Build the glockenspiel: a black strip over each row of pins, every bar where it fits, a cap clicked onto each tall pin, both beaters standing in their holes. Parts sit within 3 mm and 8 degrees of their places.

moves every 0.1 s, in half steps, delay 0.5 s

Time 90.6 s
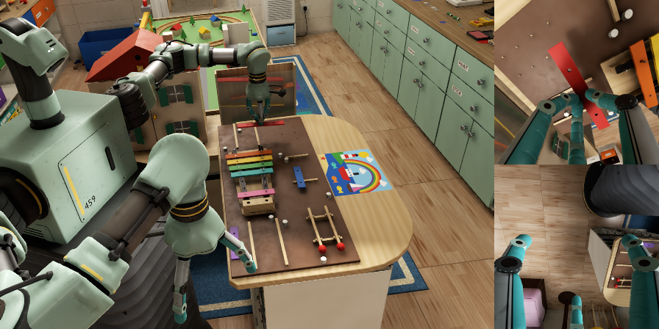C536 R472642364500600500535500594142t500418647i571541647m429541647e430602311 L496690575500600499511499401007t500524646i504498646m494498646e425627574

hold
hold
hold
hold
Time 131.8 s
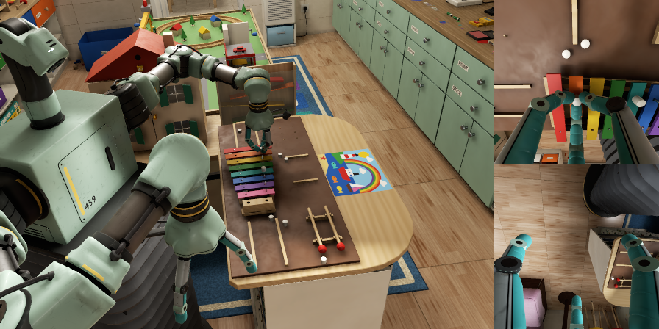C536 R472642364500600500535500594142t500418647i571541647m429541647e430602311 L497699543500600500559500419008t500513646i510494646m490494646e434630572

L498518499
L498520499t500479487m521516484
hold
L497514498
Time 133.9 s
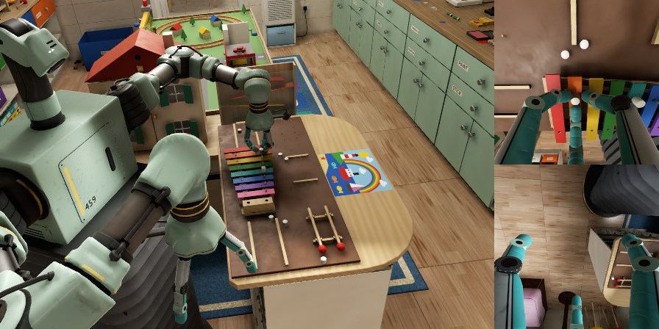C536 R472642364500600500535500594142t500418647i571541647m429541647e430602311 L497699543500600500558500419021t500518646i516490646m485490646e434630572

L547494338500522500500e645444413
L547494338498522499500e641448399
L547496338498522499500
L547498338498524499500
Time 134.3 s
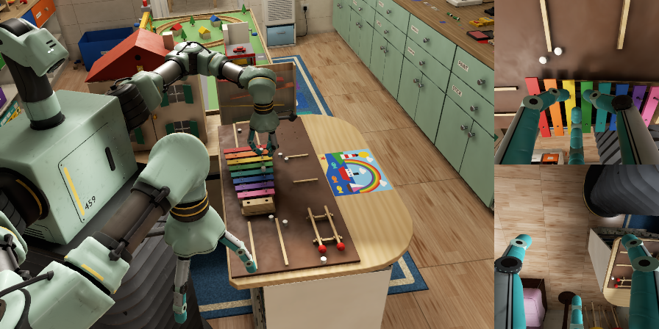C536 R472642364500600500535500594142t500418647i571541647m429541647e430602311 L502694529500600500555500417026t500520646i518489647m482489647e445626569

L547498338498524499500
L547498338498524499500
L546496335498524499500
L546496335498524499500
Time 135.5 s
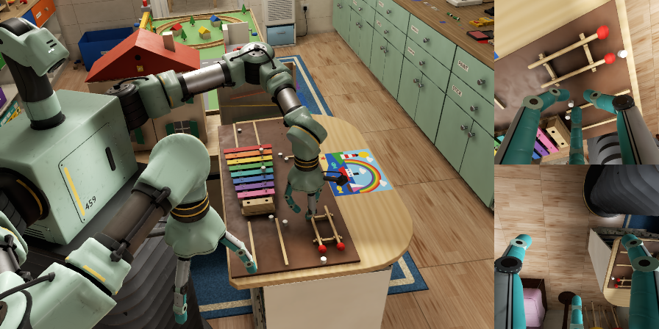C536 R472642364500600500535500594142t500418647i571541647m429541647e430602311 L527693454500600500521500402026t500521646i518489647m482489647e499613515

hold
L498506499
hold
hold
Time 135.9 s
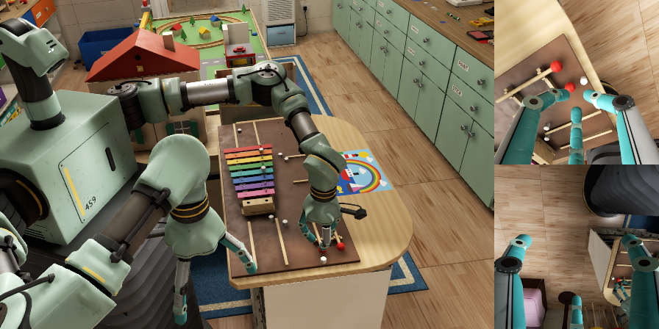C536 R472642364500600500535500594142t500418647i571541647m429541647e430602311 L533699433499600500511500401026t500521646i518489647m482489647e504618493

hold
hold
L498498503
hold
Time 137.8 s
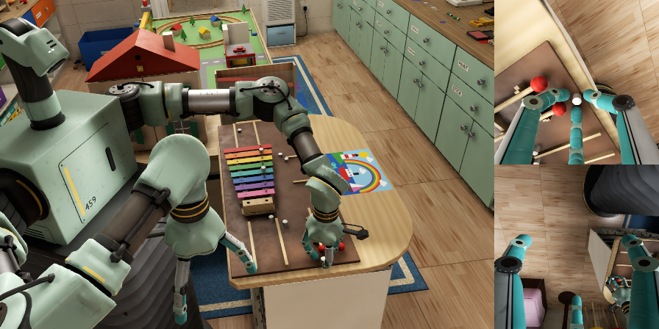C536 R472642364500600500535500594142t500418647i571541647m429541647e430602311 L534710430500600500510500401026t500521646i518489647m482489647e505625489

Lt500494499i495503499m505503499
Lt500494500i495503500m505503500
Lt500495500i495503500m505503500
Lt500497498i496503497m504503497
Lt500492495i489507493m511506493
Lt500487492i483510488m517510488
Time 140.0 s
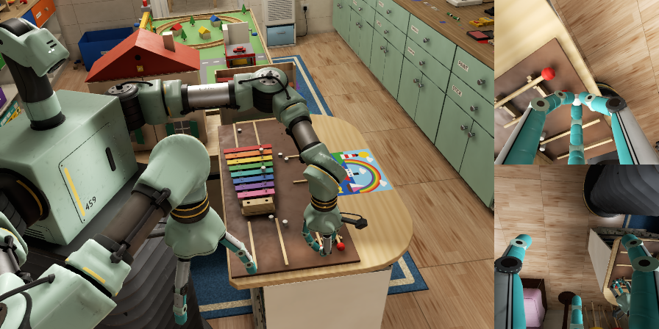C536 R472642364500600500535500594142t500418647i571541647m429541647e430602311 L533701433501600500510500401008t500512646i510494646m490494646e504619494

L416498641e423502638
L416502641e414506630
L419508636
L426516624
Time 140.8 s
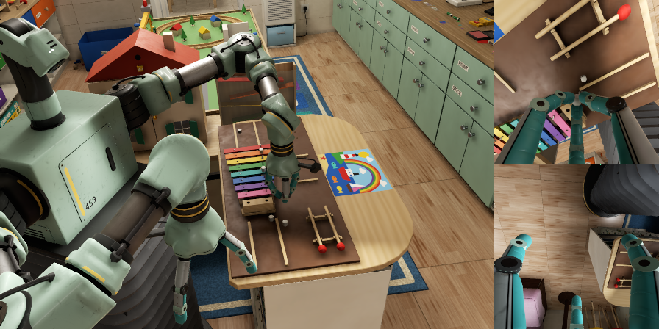C536 R472642364500600500535500594142t500418647i571541647m429541647e430602311 L510690473501600500510500401008t500512646i510494646m490494646e487611536

hold
hold
hold
hold
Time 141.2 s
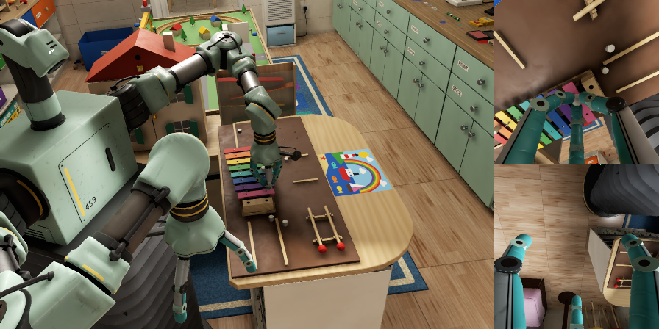C536 R472642364500600500535500594142t500418647i571541647m429541647e430602311 L501694489501600500510500401008t500513646i510494646m490494646e474615552

hold
Li485511490
L499496497
L498496496
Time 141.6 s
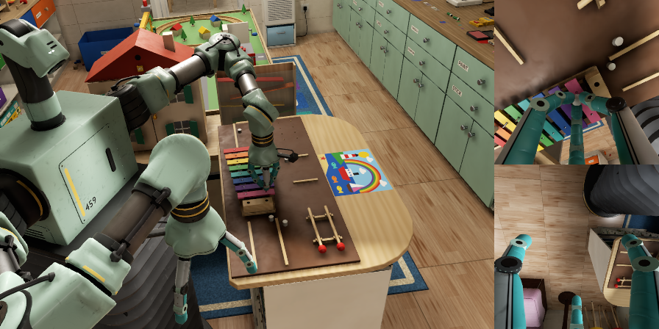C536 R472642364500600500535500594142t500418647i571541647m429541647e430602311 L499696491500600500510500401008t500513646i510494646m490494646e472616553

L498496496
hold
hold
hold
L498498499
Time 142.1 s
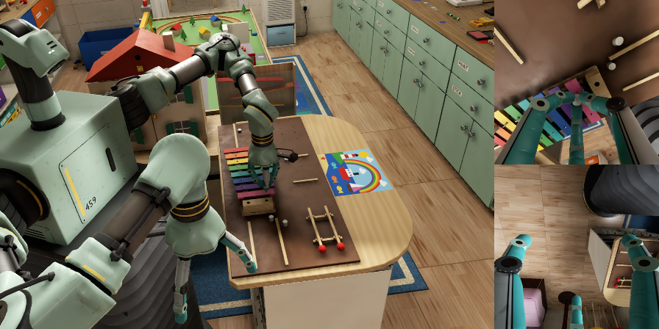C536 R472642364500600500535500594142t500418647i571541647m429541647e430602311 L499696491500600500510500401008t500513646i510494646m490494646e472616553

L500500500
L500502500
L498504499
L498506499
L497508501
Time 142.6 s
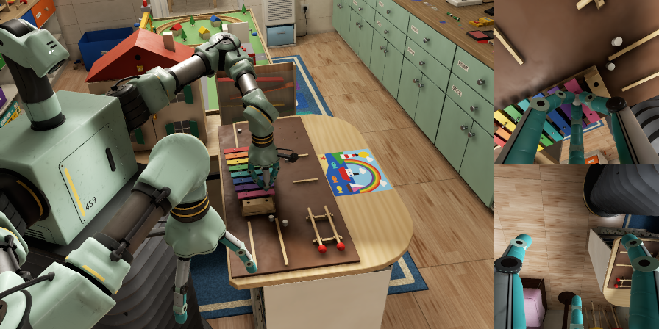C536 R472642364500600500535500594142t500418647i571541647m429541647e430602311 L499696491500600500510500401008t500513646i510494646m490494646e473616553

L497508501
L497508501
L498506499
hold
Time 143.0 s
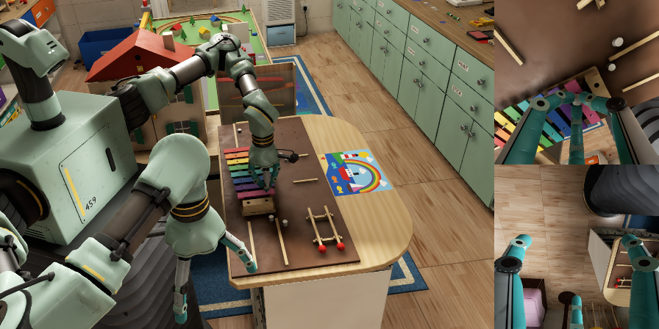C536 R472642364500600500535500594142t500418647i571541647m429541647e430602311 L500697491500600500510500401008t500513646i510494646m490494646e473616553

hold
hold
hold
L498504499t500481488i478513484m522513484
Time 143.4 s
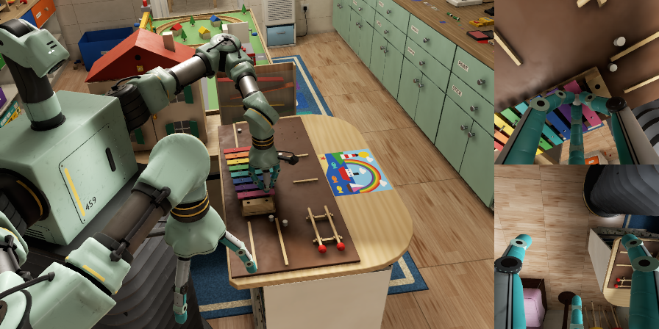C536 R472642364500600500535500594142t500418647i571541647m429541647e430602311 L500699491500600500510500401008t500513646i510494646m490494646e473617552

L498510499t500480488i477514483m523514483
L498518499
L496520500i477515482m524514482
L497518501
hold
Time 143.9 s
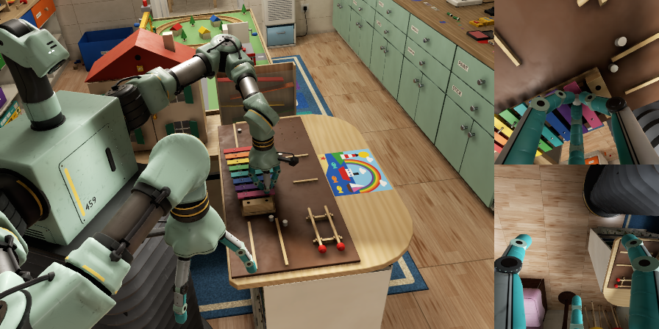C536 R472642364500600500535500594142t500418647i571541647m429541647e430602311 L500699491500600500510500401008t500513646i510494646m490494646e473617552

Lm523512484
Li476514482m524513483
hold
hold
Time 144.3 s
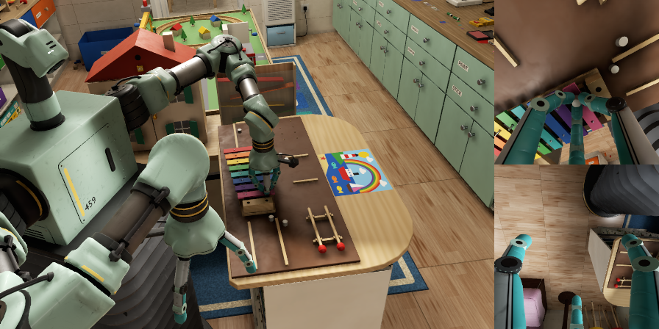C536 R472642364500600500535500594142t500418647i571541647m429541647e430602311 L500701491501600500510500401007t500511645i510494646m490495645e474618552

L499504502t500491495i487508493m513507493
L499496502t500501500i499500500m501500500
L499494502t500502500i501500500m499499500
L497494501t500502500i502499500m498499500
L497490501t500503500i503499500m498499500
L496482502t500505500i505498500m496497500
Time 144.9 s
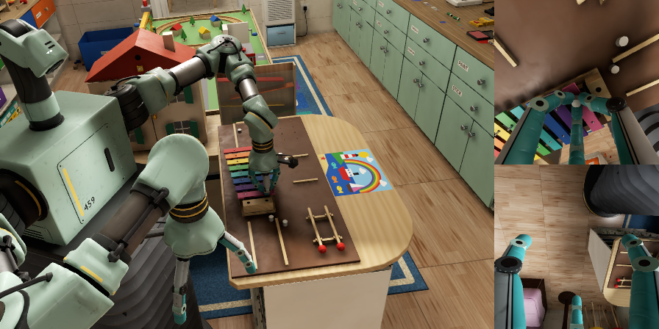C536 R472642364500600500535500594142t500418647i571541647m429541647e430603311 L500701491501600500510500401007t500511645i510494645m490495645e474618552

L500468512t500506501i505498501m495496501
L505456528500504500500i504498501
L513456565500514500500
L523466601500526500500i502499500
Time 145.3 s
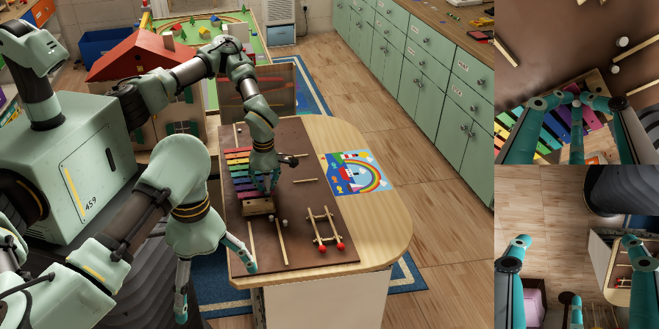C536 R472642364500600500535500594142t500418647i571541647m429541647e430603311 L500701491500600500510500401012t500514645i512492646m487493646e474618552

L527478629499536502500
L532488645500544500500
L533494651500548500500
L534498653500552500500
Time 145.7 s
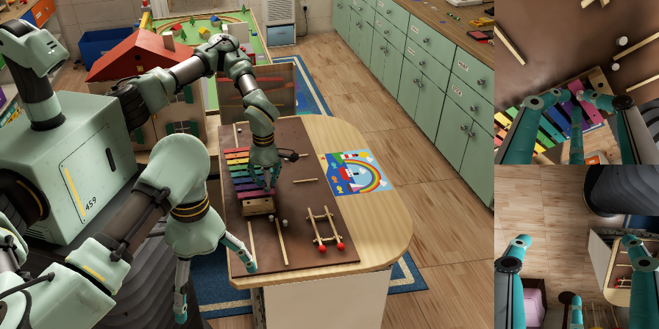C536 R472642364500600500535500594142t500418647i571541647m429541647e430602311 L500696493501600500509500400024t500520646i517490646m483490646e472617554

L534500653502552501500
L533506651503552499500
L528528636503548499500
L524552615503542499500
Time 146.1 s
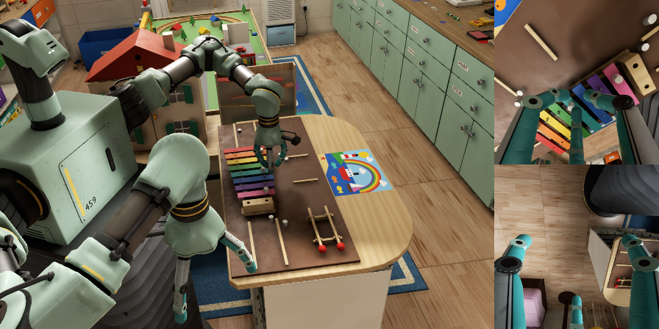C536 R472642364500600500535500594142t500418647i571541647m429541647e430602311 L505693513500600499491499400025t500521646i518490646m482490647e459620563

L515562578503528499500
L507560543501516498500
L502540517501508498500
hold
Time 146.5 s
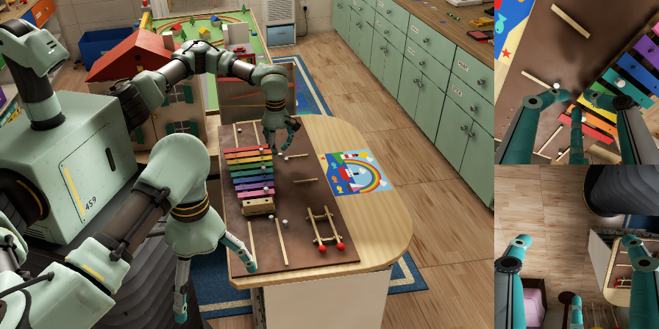C536 R472642364500600500535500594142t500418647i571541647m429541647e430603311 L511694537500600499464499407026t500521646i518490646m482490647e449625568

hold
hold
hold
L497508501
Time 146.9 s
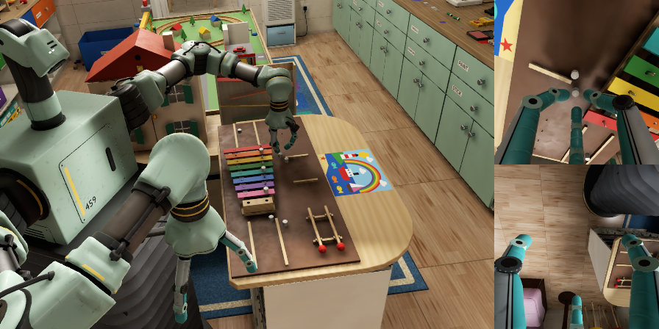C536 R472642364500600500535500594142t500418647i571541647m429541647e430603311 L514703549500600500451500413026t500521646i518489646m482490647e448626568

L496518502
L496524502
L496524500
L497516498
L498508499
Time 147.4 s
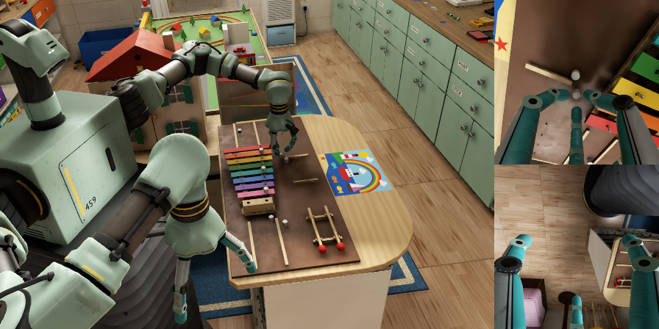C536 R472642364500600500535500594142t500418647i571541647m429541647e430603311 L513705549500600500450500414026t500521646i518489646m482490647e448626568

hold
hold
hold
Lt500496500i497502500m504502500
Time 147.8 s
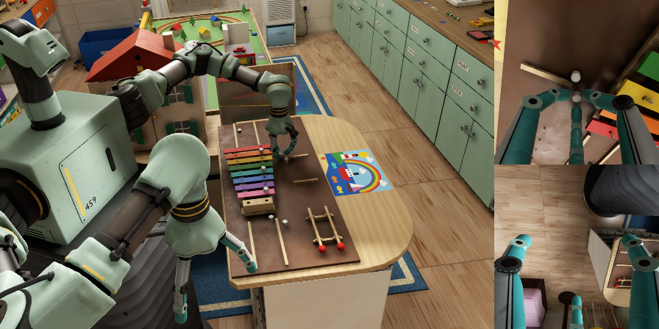C536 R472642364500600500535500594142t500418647i571541647m429541647e430603311 L513709550500600500450500414026t500521646i518489646m482490647e449626568

Lt500495500m504503500
Li496502500m504503500
Lt500495500i496502500m505503500
Lt500495500i496502500m505502500
Lt500495500i496502500m505503500
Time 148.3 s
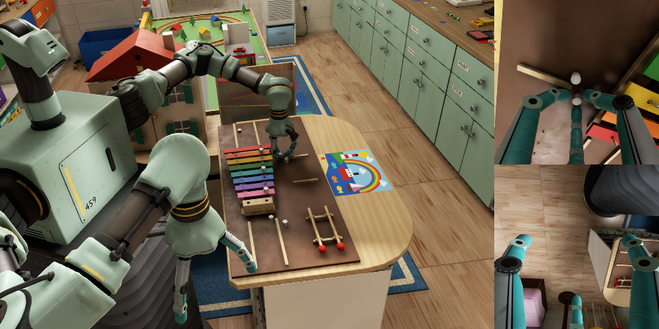C536 R472642364500600500535500594142t500418647i571541647m429541647e430603311 L513710550500600500450500414026t500521646i518489646m482490647e450626567

Lt500499500i498501500m503502500
Lt500496498i494504497m507504496
Lt500490494i487508492m513508491
Lt500486492i482510488m518510487
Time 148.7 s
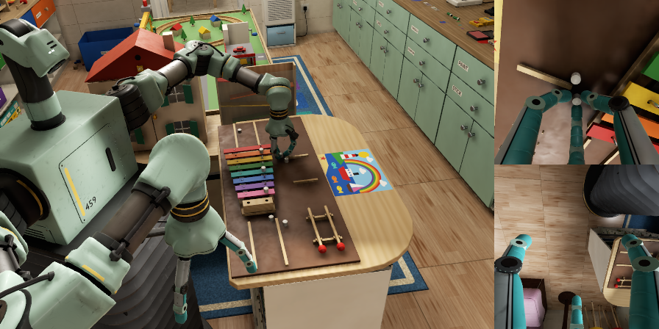C536 R472642364500600500535500594142t500418647i571541647m429541647e430603311 L513710550500600500450500414015t500515646i514492646m487492647e450626567

Lm516509489
Li483509490
Li484510490
hold
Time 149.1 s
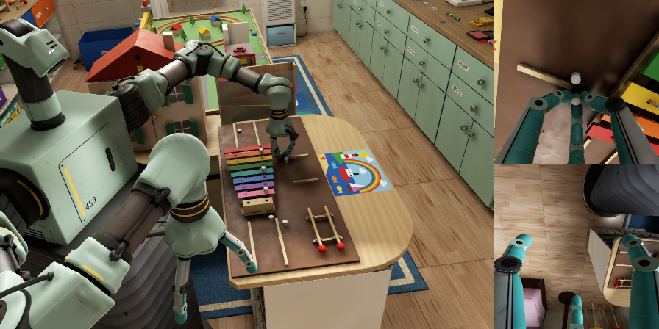C536 R472642364500600500535500594142t500418647i571541647m429541647e430603311 L513710550500600500450500414011t500513647i513493647m489494647e449626567

hold
L497478498
L495458497
L491428492500496500500
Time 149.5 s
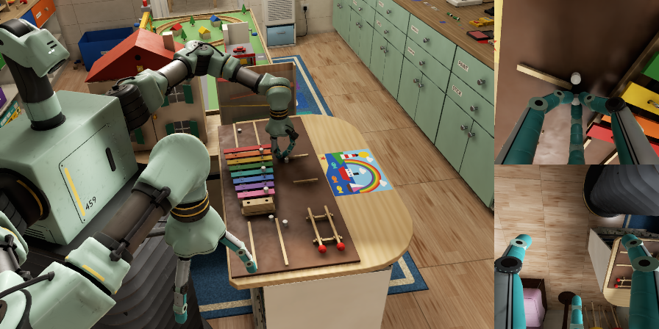C536 R472642364500600500535500594142t500418647i571541647m429541647e430603311 L513710550500600500450500414008t500512646i512493646m490495646e449626567

L482406483500490500500
L460404461500470500500
L439418442500450500500
L424450428500438500500
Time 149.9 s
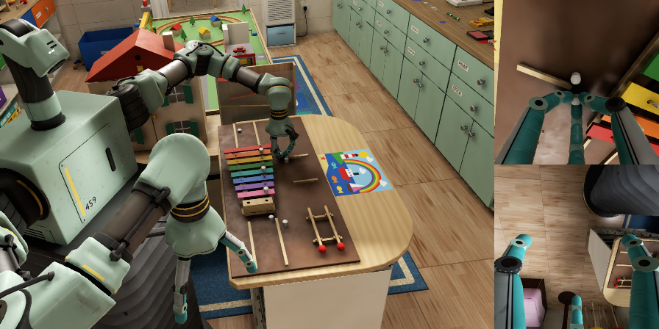C536 R472642364500600500535500594142t500418647i571541647m429541647e430603311 L513710550500600500450500414008t500512646i512493646m490495646e449626567

L422482427500438500500
L437510441500454500500
L457524462499472502500
L477522480
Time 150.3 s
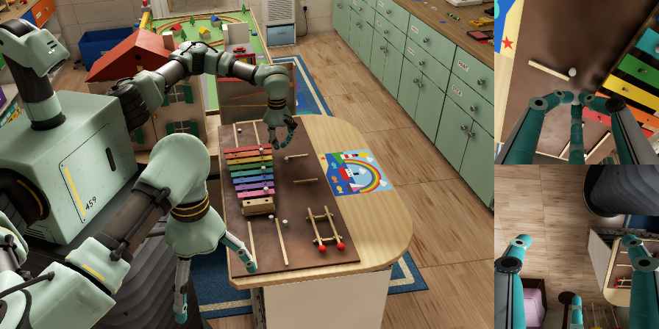C536 R472642364500600500535500594142t500418647i571541647m429541647e430603311 L511698548500600500454500411008t500512646i512493646m490495646e445626569

hold
hold
hold
hold
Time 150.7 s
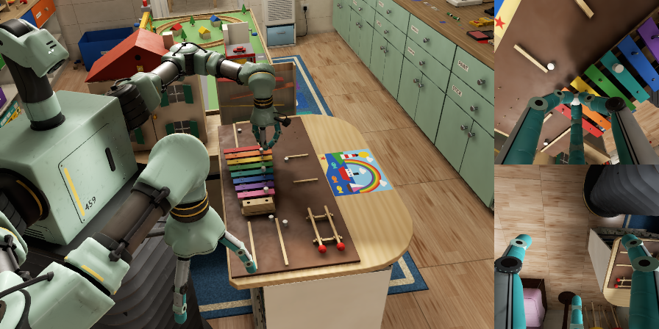C536 R472642364500600500535500594142t500418647i571541647m429541647e430603311 L500693537501600500484500401008t500512646i512493646m490495646e438628571

hold
L496498500
L496500500
L494504499
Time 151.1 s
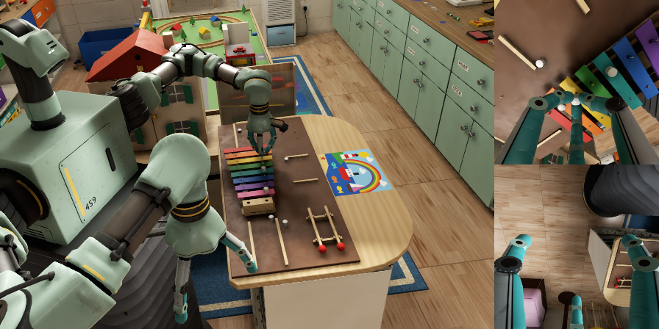C536 R472642364500600500535500594142t500418647i571541647m429541647e430603311 L498696535500600500489500401008t500512646i512493646m490495646e438628571

L496506500
L496506500
L497508501
L498508499
L498508499
Lm515509491
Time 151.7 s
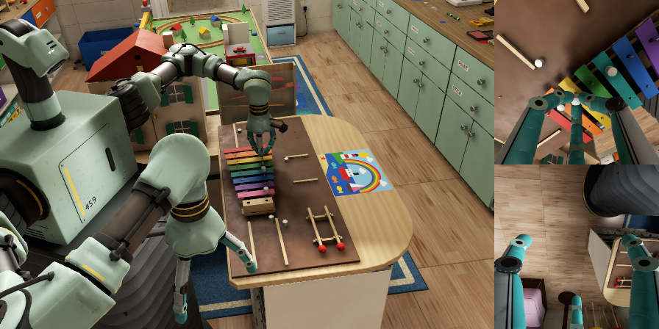C536 R472642364500600500535500594142t500418647i571541647m429541647e430603311 L497697535500600500489499401008t500512646i512493646m490495646e438628571

hold
hold
hold
L497504498t500482490i478514484m522512485
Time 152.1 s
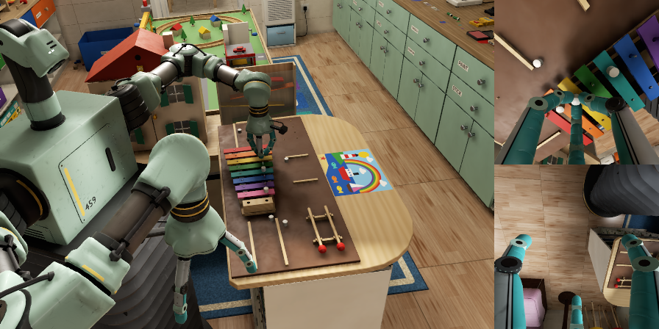C536 R472642364500600500535500594142t500418647i571541647m429541647e430603311 L497698535500600499489499401008t500512646i512493646m491495646e438628571

L497510498t500481488i476515482m523513483
L497516498
L497518501
L496516500
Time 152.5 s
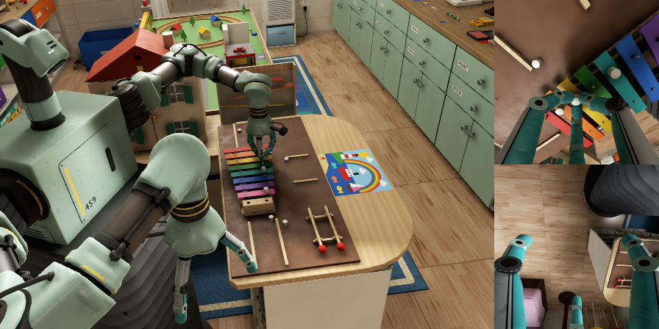C536 R472642364500600500535500594142t500418647i571541647m429541647e430603311 L497699535500600499489499401008t500511646i512493646m490495646e438628571

L496514500
hold
hold
Li476512484m524515483
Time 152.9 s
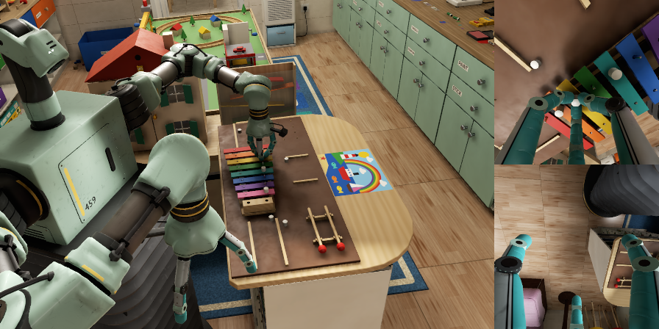C536 R472642364500600500535500594142t500418647i571541647m429541647e430603311 L497701534500600500489500401007t500510645i511494645m491494646e438628571

hold
Lt500487493i481509489m519512488
L497504501t500495498i493503497m507504497
L497498501500500500500t500501500i501500500m499500500
L497494501t500502500i502499500m498499500
L497494501t500503500i502499500m498499500
L496488500t500504500i503498500m497498500
L498482499t500507501i505496501m494497501
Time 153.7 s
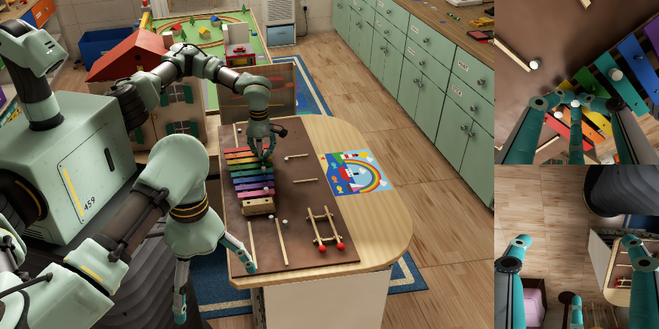C536 R472642364500600500535500594142t500418647i571541647m429541647e430603311 L497701534500600500489500401007t500510645i512495645m491493645e439628571

L510468503i503497501
L527460509500502500500t500504501
L562462520500506500500i500499500
L594478529500512500500t500501500i500499500m499500500
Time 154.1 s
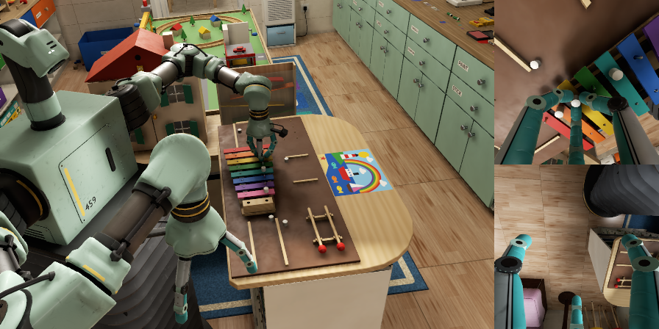C536 R472642364500600500535500594142t500418647i571541647m429541647e430603311 L497701535500600500489500401013t500514645i514494645m488492645e438628571

L606510533500516500500
L598540531501516498500
L568556523501512498500
L536554514
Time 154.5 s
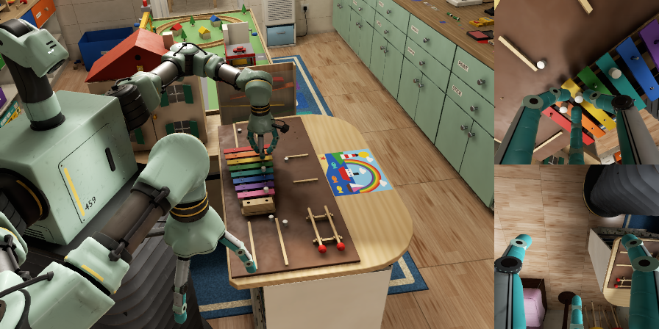C536 R472642364500600500535500594142t500418647i571541647m429541647e430602311 L500697536500600500489500401024t500520646i518491646m483490646e439628571

L513536505501504498500
L502518501
hold
hold
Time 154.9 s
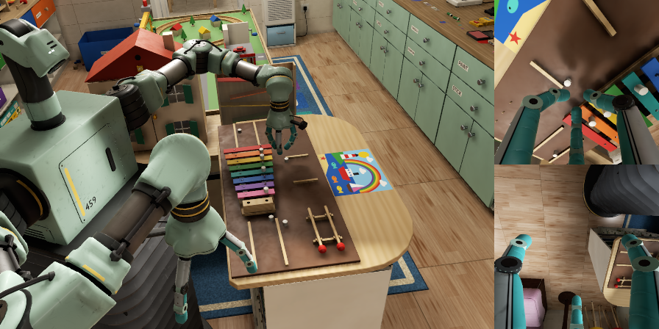C536 R472642364500600500535500594142t500418647i571541647m429541647e430603311 L513697540499600499482499402025t500521646i518490646m482490646e450624567

hold
hold
L497508501
L495518501
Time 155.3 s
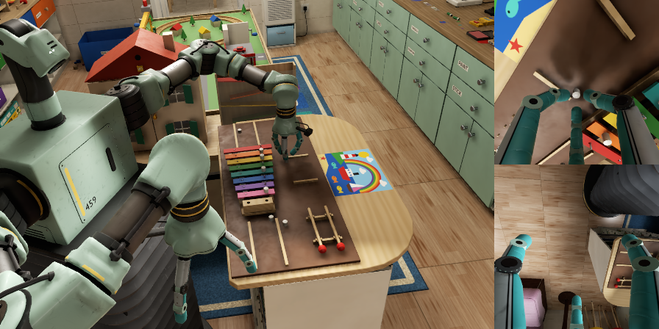C536 R472642364500600500535500594142t500418647i571541647m429541647e430603311 L518705542500600500479500402025t500521646i518490646m482490646e455624565

L495526501e513496494
L496526500e516496493
hold
L498508499
hold
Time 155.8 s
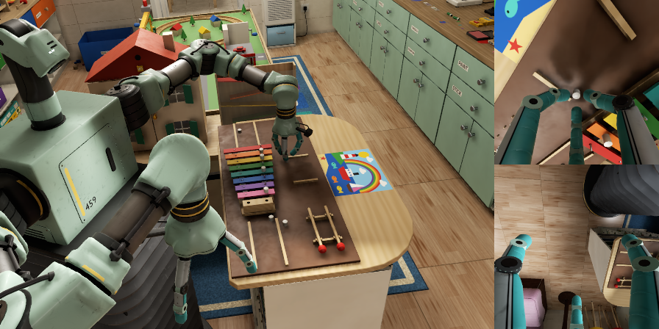C536 R472642364500600500535500594142t500418647i571541647m429541647e430603311 L518705542500600500479500402025t500521646i518490646m482490646e455624565

L498498499
hold
hold
Lt500496500i497501500m503502500
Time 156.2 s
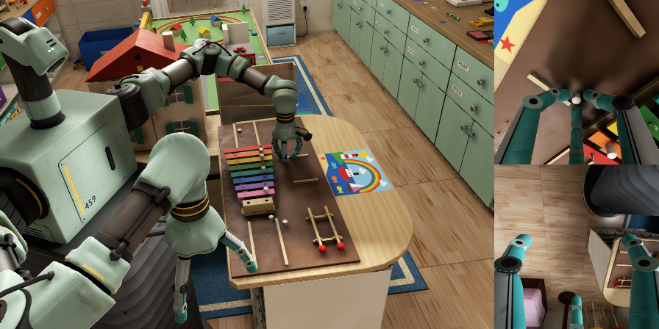C536 R472642364500600500535500594142t500418647i571541647m429541647e430602311 L518709542500600500479500402025t500521646i518490646m482490646e456624564

Li497502500m504502500
Lt500496500i497502500m504502500
Lt500496500i497502500m504502500
Lt500496500i496502500m504502500
Lt500496500m504502500
Lt500496500i496502500m504503500
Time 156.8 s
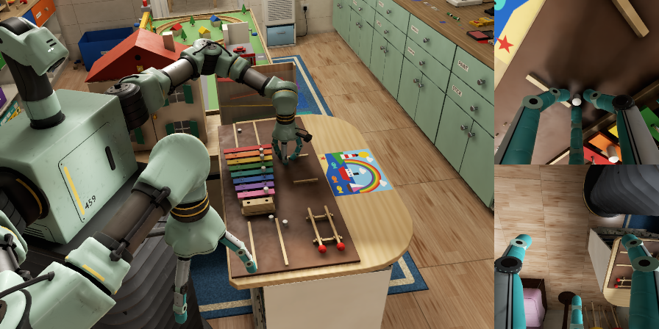C536 R472642364500600500535500594142t500418647i571541647m429541647e430602311 L518710542500600500479500402024t500520646i517490646m483490646e456624564

Lt500498499i497502499m503502498
Lt500493496i491505495m510506494
Lt500488493i485509490m516509489
Lt500487493i483510489m517510489
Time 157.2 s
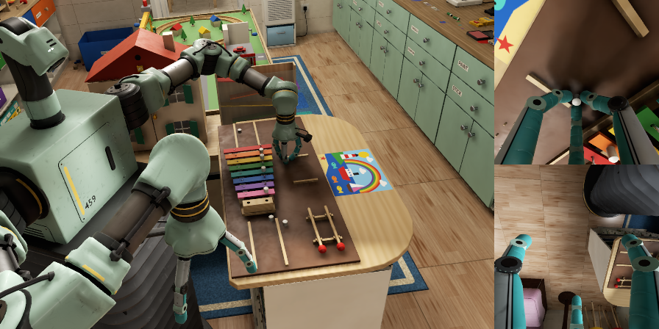C536 R472642364500600500535500594142t500418647i571541647m429541647e430602311 L518710542500600500479500402014t500514646i513492646m487492647e456624564

Li484509490
hold
hold
L497476498m516510490
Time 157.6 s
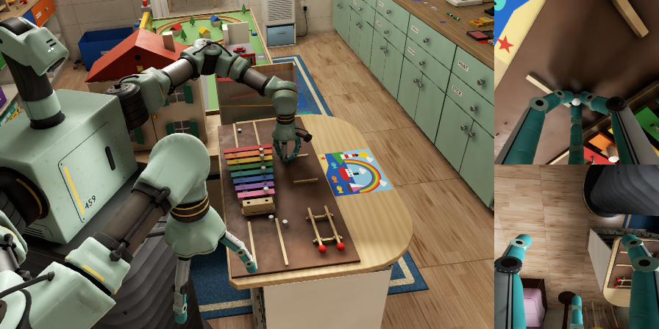C536 R472642364500600500535500594142t500418647i571541647m429541647e430602311 L518710542500600500479500402009t500512646i512493646m489494646e456624564

L495452497
L487420490500502500500
L473398480500506500500
L446400457500514500500
L420420438500524500500
L405456425502530501500e456514516
